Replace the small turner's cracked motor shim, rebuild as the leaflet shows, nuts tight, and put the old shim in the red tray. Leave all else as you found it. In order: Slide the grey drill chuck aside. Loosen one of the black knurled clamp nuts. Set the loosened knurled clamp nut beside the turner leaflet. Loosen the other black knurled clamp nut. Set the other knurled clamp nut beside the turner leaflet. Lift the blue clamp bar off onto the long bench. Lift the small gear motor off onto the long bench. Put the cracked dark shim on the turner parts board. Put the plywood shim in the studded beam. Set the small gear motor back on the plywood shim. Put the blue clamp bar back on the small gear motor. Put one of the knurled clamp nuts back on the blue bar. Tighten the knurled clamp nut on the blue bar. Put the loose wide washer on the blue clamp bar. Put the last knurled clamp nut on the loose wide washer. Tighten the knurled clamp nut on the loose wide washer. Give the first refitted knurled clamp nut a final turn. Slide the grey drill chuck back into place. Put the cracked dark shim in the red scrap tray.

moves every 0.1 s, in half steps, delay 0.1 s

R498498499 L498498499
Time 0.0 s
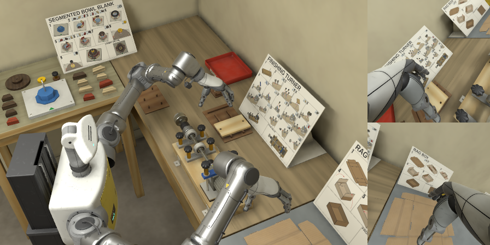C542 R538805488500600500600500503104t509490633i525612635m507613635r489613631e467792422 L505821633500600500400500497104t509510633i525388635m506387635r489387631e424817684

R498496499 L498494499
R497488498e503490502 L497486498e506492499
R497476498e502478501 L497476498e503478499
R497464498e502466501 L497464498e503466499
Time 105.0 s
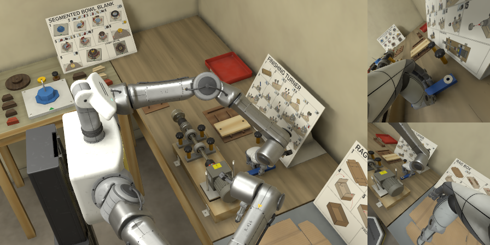C542 R526811490476597506574515565104t509490633i525612635m506613635r489613631e484766393 L543869584499600502539502408024t515473634i526433636m506432635r489454560e496770598

L497452501t499506500i500490499r500503507
L496450502t500501500i500496499r500502507
L496466502t500497500r500501506
Lt501496500i500501500
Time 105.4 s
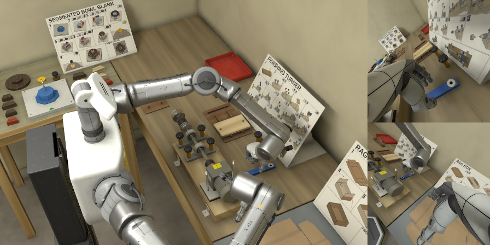C542 R526811490476597506574515565104t509490633i525612635m506613635r489613631e483766393 L543860584499600503539503408039t514478634i526423635m506424635r489457569e495763600

hold
Lr500500501
Lt500501500i500498500m500497500
R493498512501502498500 L494488501498506499500t500502500
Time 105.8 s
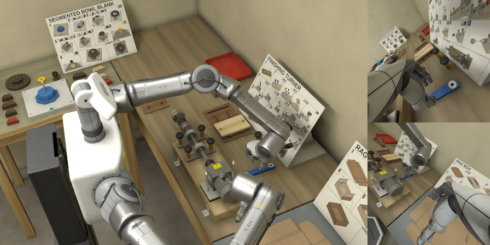C542 R526812490476597506574515565104t509490633i525612635m506613635r489613631e483766393 L543860584499600503539503408037t514476634i526423635m506423635r489457571e495763600

R489498526503504499500t500501500i500499500m500499500r500499500 L493474500497514498500
R485498540504506500500t500503501i500498501 L491456499495524497500t499504500i500496500m500496500
R480498551507508500500t500502500i500499500 L488442497494532494500t500502500i500498500m500499500
R478498559508508498500t500501500i500499500m500498500r500498500 L486432496494536494500t499504500i500496500m500496500
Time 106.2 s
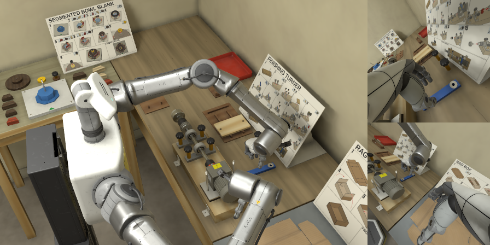C542 R525812496476597509577513563104t509492634i525611635m506612635r489612631e488768395 L542854584501600500527500404044t514479634i526419635m506419635r489457571e493753604

R474496566510510499500t500501500i500499500m500499500r500499500 L486430496494538494500t500501500i500499500m500499500
R473498570510512499500m500498500r500498500 L486430496493538496500t499504500i500496500m500496500
R474498573510512499500t500501500i500499500m500499500r500499500 L488428497491538495500t500501500i500499500m500499500
R473498575510512499500t500502500r500498500 L487430499491538495500t499504500i500496500m500496500
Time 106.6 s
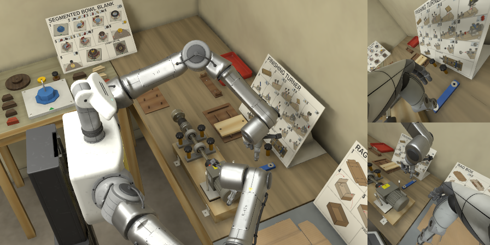C542 R520812510477596517581509558101t509493634i525610635m506610635r489610631e497772403 L540840582505600494499494400050t513482634i526416635m506416635r489457571e486738611

R473498575510512499500t500508501i500495501m500498500r500497500 L485430498493538493500t500501500i500499500m500499500e461440533
R471500574510512499500t500502500i500498500r500498500 L481436493494538494500t499504500i500496500m500496500
R472502572510512499500t500505501i500497501r500498500 L476444490493540496500t500501500i500500501m501500500
R473510570510512499500t500498499i500501499 L467458485493538493500t499504500i500497500m500497500
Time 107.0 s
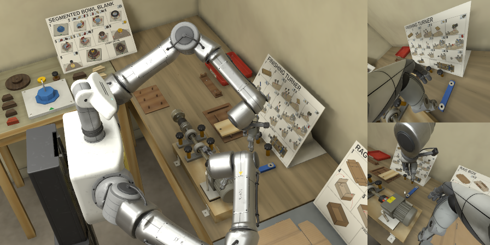C542 R515812526480594526586505551093t510498634i525606636m506608635r489608631e508776416 L537826581506599488471490405056t513485634i526413635m507413635r489457571e478726619

R475516567510512499500t500499500i500501500 L458468481495538490500t499506500i500494500m500494500
R478528559510510499500t500508501i500496501m500497501r500499500 L449480476495538490500t499509500i500491500m500491500
R480542549510510499500t500499500i500499500m500498500 L442490469495538490500t498510500i500489500m500489500
R484548534509508501500m500498500 L438498467496538488500t498511500i500490500m500489500
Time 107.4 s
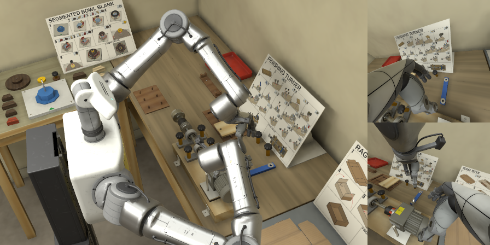C542 R511816540482592534590501544088t510501635i525604636m506607636r489606631e516783428 L528820576509598482445489417071t512493634i526405635m507405635r489457571e470720625

R488544523506506501500 L437498466496536488500t498510500i500490500m500490500e479484515
R493540515503504499500 L435500468495536490500e480486514
R494538510501502498500 L435500468495538490500
R495538504500502500500 L437502469496538488500
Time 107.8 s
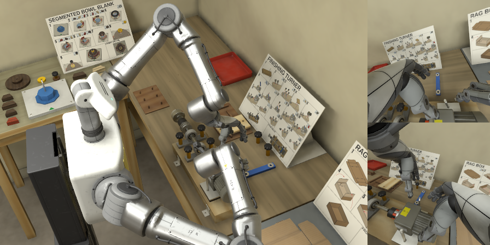C542 R509826545483591538592500540093t510497634i525605636m506606635r489606631e516790431 L516820569512596475424493436094t510504634i526394635m507394635r489457571e466716628

R496538502 L440506468496536488500
R497536501 L448516473495532490500
R497536501 L460526480496526491500
R499538502 L475536487499516494500
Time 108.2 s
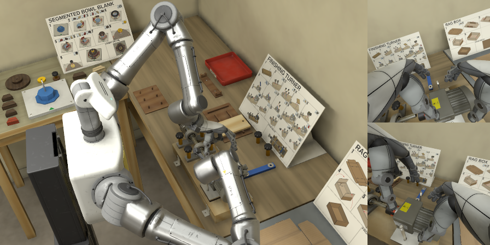C542 R509835545483591538592500540093t510497634i525605636m506606635r489606631e515796431 L503823562513594469409499459095t510504634i526393635m507394635r489457571e466719631

R500538500 L487548494e537540490
R498536499 L495554497e540546489
R496534500 L498556499e537552492
R497530501 L497552501e532552494
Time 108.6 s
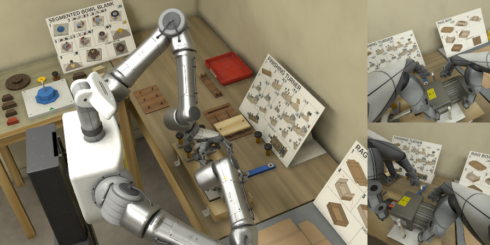C542 R509843545483591538592500540093t510497634i525605636m506606635r489606631e514801430 L502835561513594469408499461095t510504634i526393635m507394635r489457571e474728629

R497528501 L496546502e528546496
R497518501 L497530501e518532497
L497512501e507514500
R497500501 Le500504500
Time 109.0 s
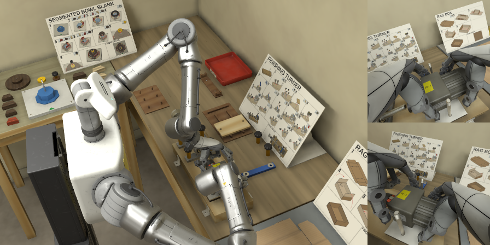C542 R509847545483591538592500540093t510497634i525605636m506606635r489606631e513804430 L502841561513594469408500461095t510504634i526393635m507394635r489457571e478734628

Rr500499500 Lm500501500
Rt501503500i500496500m500496500r500496500 Lt501496500i500504500m500504500
Rt501504500m500495500r500495500 Li500505500m500505500
Rt501504500i500496500m500495500r500495500 Lt501496500i500505500m500505500
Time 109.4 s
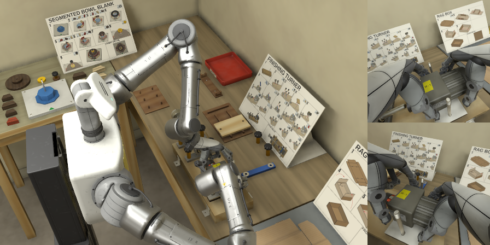C542 R509847545483591539592500539086t510500634i525602636m506602635r489603631e513804430 L502841561513594469408500461088t510501634i526397636m507397635r489457571e478734628

Rt501504500i500496500m500495500r500495500 Lt501496500i500505500m500505500
Rt501504500i500496500m500495500r500495500 Lt501495500i500505500m500505500
Rt501504500i500496500m500495500r500495500 Lt501496500i500505500m500505500
Rt501504500i500496500m500495500r500495500 Lt501496500i500499500m500500499
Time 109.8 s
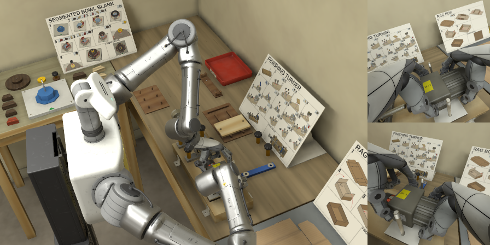C542 R509847545483591539592500539076t511505634i525597636m506596635r489596631e513804430 L502841561513594469408500461078t511496634i526402635m507402635r489457571e478734628

Rt501504500i500496500m500495500r500495500 Li500502500m500501500
Rt501504500i500496500m500495500r500495500 Lt501479499i499511500m500510499r500500498
Rt500511500i500495500m500497499 Lt502462495i498521499m500520497r500500497
Rt502529497i499485499m500492498r500496500 Lt503453491i498525499m499524496r500500497
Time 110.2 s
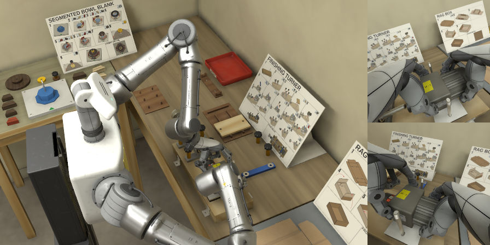C542 R509847545483591538592500540070t511507634i525594635m506593635r489592631e513804430 L502841561513594469408500461074t511494634i526403635m507403635r489457569e478734628

Rt503545491i499476498m500488498r500494500 Lt503454491r500500497
Rt504546490i499475497m500487498r500493500 Lt504452490i498526498m499525496r500500497
Rt504547488i498472496m500483497 Lt504452489r500500497
Rt504547488i498472496 Lt504452489r500500497
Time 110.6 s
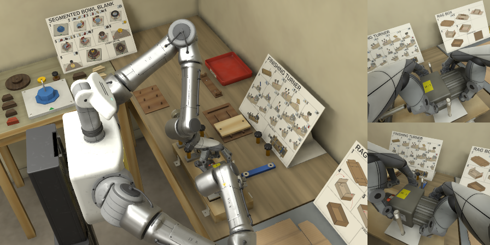C542 R509847545483591538592500540068t512510634i525594635m507593635r489592631e513804430 L502841561513594469408500461074t511493634i526403635m507403635r489457565e478734628

Rt504547488 Lt504452489r500499497
Rt504547488 Lt503452489r500499497
Rt504547488 Lt503453489m500526495
Rt504547488 Lt503453489r500499498
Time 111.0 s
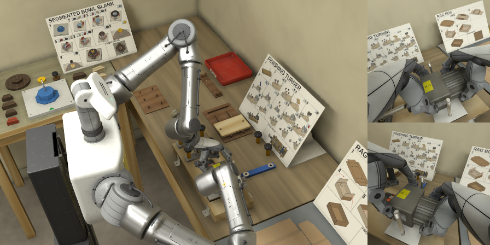C542 R509847545483591538592500540068t512509634i525593635m507592635r489592631e513804430 L502841561513594469408500461074t511493634i526404635m507403635r489455561e478734628

R499494502t504547488 L500498500t503453489
Rt504547488 Lt503452489r500499499
Rt503547488 Lt503452489m499525495r500499499
Rt503547488 Lt503452489
Rt503547488 Lt503452489
R497490501t503547488 L498494499t503452489
R497476501t503547488 L498480499t503452489
R497462501t503547488 L498464499t503452489
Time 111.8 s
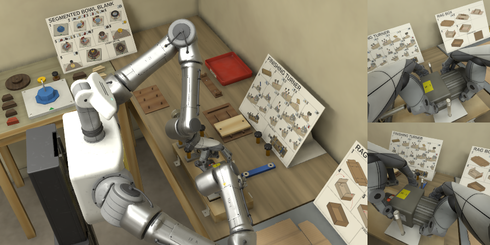C542 R509846545483591538592501540068t512509634i524593635m506592635r489592631e513803430 L502840561512594469408499461074t511494634i525404636m507404635r489454560e477734628

R497452501t503547488 L496454500t503452489
R494456501501500498500t503547488m500484497r500493499 L496458500499500497500t503452489
R497470501t503547488 Lt503452489
R498476499t503547488 L497482501t503452489
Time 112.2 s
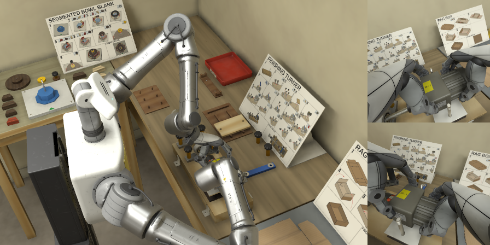C542 R509840545483591539592500540068t512509634i524593635m506592635r489592631e514800431 L502834561513594468408500461074t511494634i525404636m507404635r489454560e474728629

Rt503547488 Lt503452489
Rt503547488 Lt503452489
Rt503547488 Lt503452489
Rt503547488 Lt502452489
R497490498t503547488 Lt502452489
Rt503547488 Lt502452489
Rt502547488 Lt502452489i499525498
Rt502547488 Lt502452489
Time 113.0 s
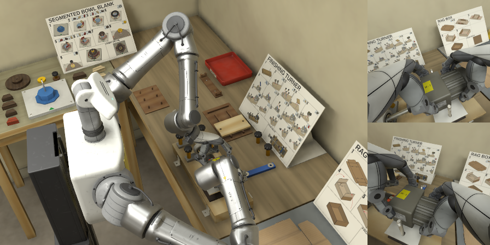C542 R509840545483591539592500540068t512509634i524593635m506592635r489592631e514799431 L502834561513594468408500461074t511494634i526404636m507404635r489454560e473728629

Rt502547488 Lt502452489
Rt502547488 Lt502452489
R497476498t502547488 L496480500t502452489
R497458498t502547488 L496462500t502452489e479470499
R495442497t502547488 L496446500t502452489e468456502
R495436497t502547488 L497438498t502452489e462454505
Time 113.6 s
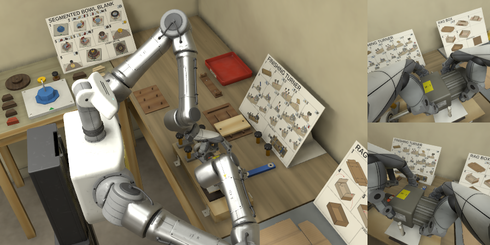C542 R509833545483591539592500540068t512509634i524593635m506592635r489592631e515795431 L502827561513594468408500461074t511494634i526404636m507404635r489454560e470722629

R497434498t504548488 L497436498t502451489e455456508
R497434498t504548488 L497436501t502452489e454458510
R497434498t504548488 L497438501t502452489e454460510
R497434498t504548488 L498438499t502452489e454464510
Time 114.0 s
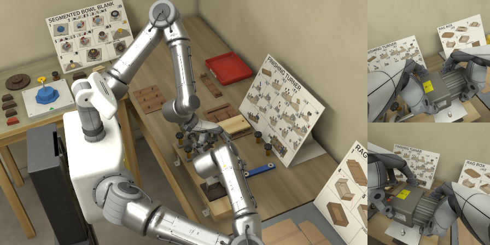C542 R509821545483591539592500540068t512509634i524593635m506592635r489592631e517787432 L502815561513594468408500461074t511494634i526404636m507404635r489454560e461713631

R504434498t504548488m500484497 L506436499t502451489e454468510
R513434498t504548488 L514436499t502451489e460476508
R539450498t504548488 L539452498t501451489e482492503
R567474499t504548488 L567476499t501451489e509510496
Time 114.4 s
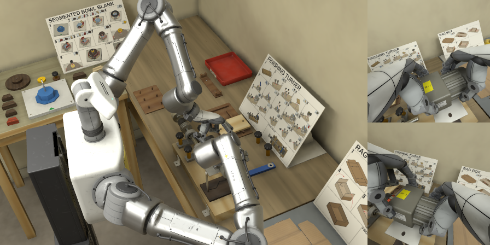C542 R513812545483591538592500539068t512509634i524593635m506592635r488591631e518781432 L506806561513594469408500461074t511494634i526404636m507404635r489454560e454708633

R586490497t504548488 L588490498t501451489e528522489
R594492496t504548488 L594494496t501451489e534522486
R589490496t504548488 L589492496t501451489e535522481
R585488496t504548488 L584490497t501451489e536524480
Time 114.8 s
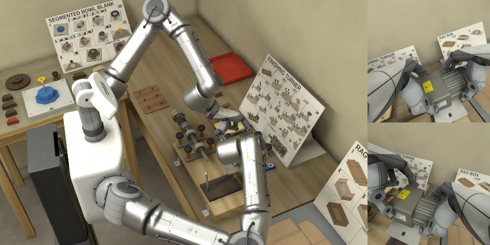C542 R535812544483591538592501540068t512509634i524593635m506592635r488592631e516781429 L528806560512594469408499461074t511494634i526404636m507404635r489454560e460711630

R584488497t504548488 L582490496t501451489e539528479
R585490498t504548488 L584490497t501451489
R585500498t504548488 L585500498t501451489
R581514498t504548488 L581514498t501451489
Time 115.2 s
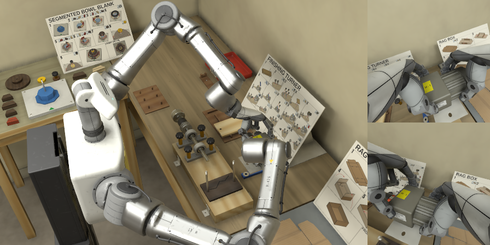C542 R551812543483591538592501540068t512509634i524593635m506592635r488592631e517783430 L544806560512594469408499461074t511494634i526404636m507404635r489454560e467717626

R562536498t504548488 L562538498t501451489
R538558500t504548488 L538560500t501451489e547550477
R514572499t504548488 L514574499t501451489e542550477
R500578500t504548488 L500578500t501451489e539552482
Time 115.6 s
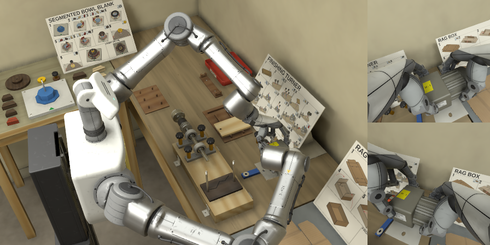C542 R562825543483591538592501540068t512509634i524593635m506592635r488592631e517790432 L555819559512594468408499461074t511494634i526404636m507404635r489454560e476726622

R493580503t504548488 L493582500t501451489e537556485
R493582503t504548488 L492582502t501451489e537560485
R494582501t504548488 L494584501t501451489e534564486
R493580500t504548488 L494582501t501451489e532568489
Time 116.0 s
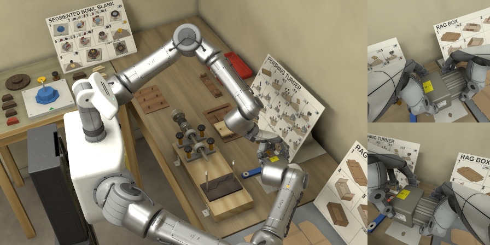C542 R562844543483591539592500540068t512509634i524593635m506592635r488592631e514800432 L555839559513594468408499461074t511494634i526404636m507404635r489454560e483737620

R493566500t504548488 L493568500t501451489e528562489
R492550502t504548488 L493550500t501451489e521546489
R492532502t504548488 L492532502t501451489
R492520502t504548488 L493522500t501451489
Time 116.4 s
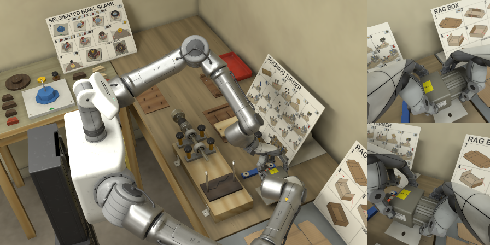C542 R562858543483591539592500540068t512509634i524593635m506592635r488591631e512807432 L555852559513594468408500461074t511494634i526404636m507404635r489454560e487747619

R494514501t504548488 L494518501t501451489
R494516501t504548488 L494518501t501451489
R494508501t504548488 L494510501t501451489
Rt504548488 Lt501451489
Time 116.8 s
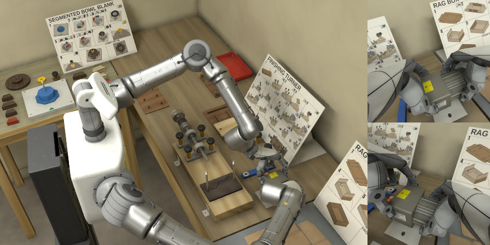C542 R562862543483591539592500539068t512509634i524593635m506592635r488592631e512809433 L555856559513594468408500461073t511494634i526404636m507404635r489454560e488750619

Rt504547488 L494504501t500452489
Rt504547488 Lt500452489
R498490499t504548488 L496492502t500452489
Rt504547488 Lt500452489
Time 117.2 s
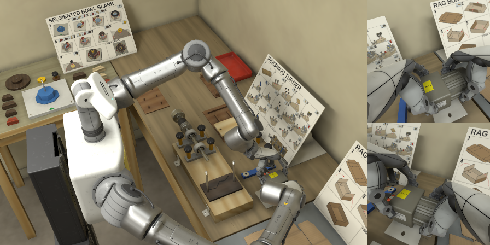C542 R562862543483591539592500540068t512509634i524593635m506592635r489591631e512809433 L555855559513594468408500461073t511494634i526404636m507404635r489454560e488750618

Rt504548488 Lt500452489
R496490500t504548488 Lt500451489
Rt504548488 Lt500452489
R496488500t504548488 L494490501t500452489
Rt504548488 Lt500452489
Rt504548488 Lt500452489
Rt504548488 Lt500452489
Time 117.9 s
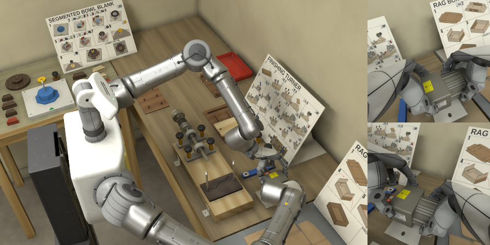C542 R562861543483591539592500539068t512509634i524593635m506592635r489592631e512809433 L555855559513594468408500461074t511494634i526404636m507404635r489454560e488750618

Rt504548488 Lt500452489
Rt504548488 Lt500452489
Rt504548488 Lt500452489
Rt504548488 Lt500452489
R494498501t502535494i499481498m500489498r500495500 L494498501t499465495i499518499m500517497
R493502503t500510500i500494500m500497500r500499500 L494504501t499490500i500505500m500505500
R492506502t500499500i500501500m500501500r500501500 L493508500t500501500i500499500m500499500
R492508502 L494510501
Rr500501500 Lt500501500
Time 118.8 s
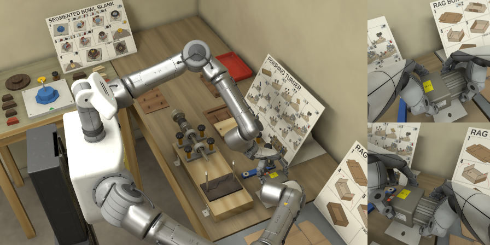C542 R562862543484590539592500539072t511507634i524595635m506594635r488593631e512810433 L555856559514594468408500461077t511495634i527402635m507402635r489454560e488751618

R494506501t500499500i500500501m500501500 Li499500500m499500500
Rt500497500i500502500m500503500r500503500 Lt500503499i500498500m500498500
Rt499494500i500506500m500507500r500506500 Lt499506499i500493500m500493500r500501504
R496496500t499492500i500509500m500509500r500509500 L496494500t499508500i500489500m500489500r500501506
